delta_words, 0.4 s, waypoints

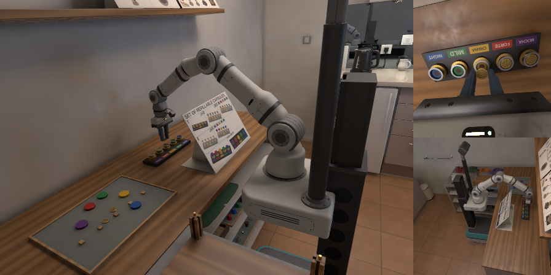R -262 534 1249, 0 100 0, -58 0 -82, 24. Base. Camera 625, -3 40 91, 100 8 0

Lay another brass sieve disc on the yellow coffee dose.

R right 1 down 20 close 5
